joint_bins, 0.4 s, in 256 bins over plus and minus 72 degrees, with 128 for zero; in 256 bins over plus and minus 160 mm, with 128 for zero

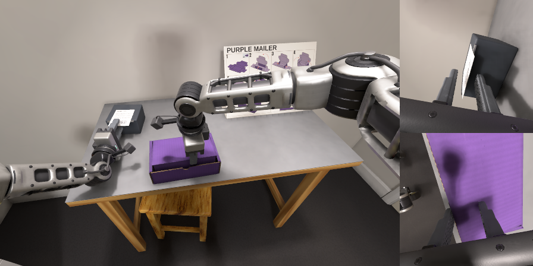R joints 88 18 -103 88 82 -73 -21, 473 -41 874, 11 0 -99, 99 5 11, 41. L joints 69 30 -122 66 -46 -56 60, 663 214 856, 99 -11 0, 0 0 -100, 30. Torso joints 416. Base. Camera 121 -12 1294, 72 -11 -69, -15 -99 0

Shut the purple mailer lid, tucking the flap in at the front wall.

122 121 132 105 146 117 108 84 128 128 128 128 128 128 128 69 128 128 128 128
